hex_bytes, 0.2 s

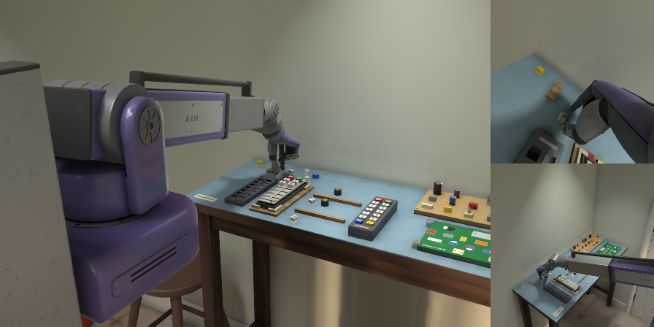R 89 529 1426, 0 100 0, 55 0 83, 7, tips 15 30 122, 15 66 123, 6 36 87, -8 31 78, -18 32 70. Base. Camera 559, -1 34 94, 100 3 0

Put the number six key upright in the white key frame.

80B80885F800800800EDD800800800800800800800800800800800800800800800800800800
